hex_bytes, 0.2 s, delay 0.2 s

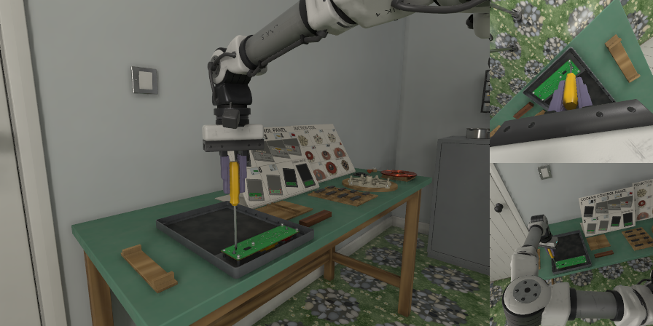R -24 130 520, 0 100 0, -97 0 -25, 19. Base. Camera 299, 0 16 99, 100 2 0

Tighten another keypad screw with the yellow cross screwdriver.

80B7F9833800800800EA3800800800
